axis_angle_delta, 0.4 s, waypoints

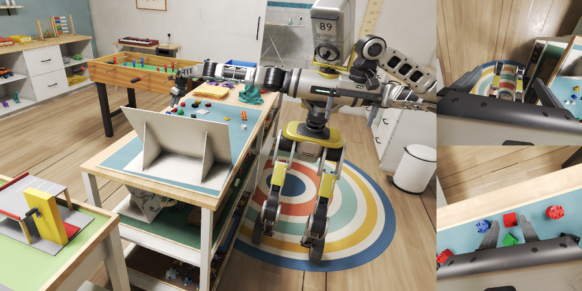R -120 -818 57, -2 -33 -94, -100 6 0, 43. L 398 67 347, 0 0 -100, 0 -100 0, 110. Base. Camera 1257 -64 667, -82 -27 -50, -34 94 5

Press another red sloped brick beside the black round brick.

right position: 0.0 0.0 -2.7
base: 0.0 0.0 0.0
